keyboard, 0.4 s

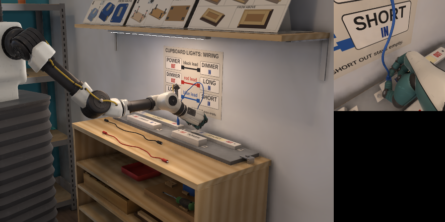R 140 506 1808, 16 76 62, 98 -3 -22, 2, tips 17 33 107, 19 56 109, 7 45 63, -10 44 56, -22 42 51. Base. Camera 568, 0 24 97, 100 0 0

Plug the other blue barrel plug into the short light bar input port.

> f8 w1 i1 x2
